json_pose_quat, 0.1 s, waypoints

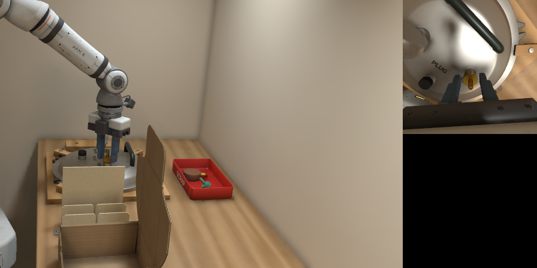R 442 -6 92, -1 -1 -100, 50 -86 1, 34. Camera -118 -1182 615, 57 76 -31, 82 -57 11
{"arm": {"position": [0.442, -0.006, 0.092], "rotation": [0.005, 0.965, 0.261, -0.006], "gripper": 0.034}}

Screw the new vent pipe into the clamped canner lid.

{"arm": {"position": [0.442, -0.006, 0.091], "rotation": [0.002, 0.874, 0.487, -0.004]}}
